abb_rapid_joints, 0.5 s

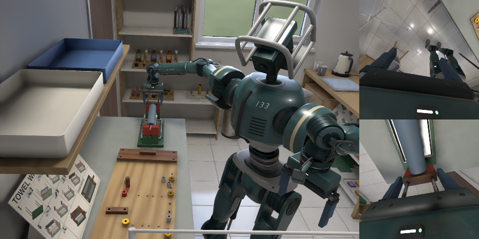R joints 97 116 -106 68 -89 81 -107, 120 -747 142, 1 1 -100, 86 -51 0, 88. L joints 19 104 6 121 115 -103 33, 298 389 370, 0 0 -100, 0 -100 0, 110. Torso joints 485. Base. Camera 864 690 887, -48 -74 -47, -85 53 4
T_ROB_R: MoveAbsJ [97.4,115.8,-105.6,67.7,-89.0,80.6,-107.4], vmax, fine, tool0;
T_ROB_R: g_MoveTo 88.2;
T_ROB_L: MoveAbsJ [18.8,104.3,5.7,121.2,115.1,-103.4,32.6], vmax, fine, tool0;
T_ROB_L: g_MoveTo 110.0;
Set_torso [485.0];
Set_base [0.0,0.0,0.0];

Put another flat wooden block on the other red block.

T_ROB_R: MoveAbsJ [95.2,116.4,-100.4,68.9,-89.6,84.0,-106.9], vmax, fine, tool0;
T_ROB_R: g_MoveTo 96.1;
T_ROB_L: MoveAbsJ [19.2,104.0,5.4,121.2,115.0,-103.6,32.5], vmax, fine, tool0;
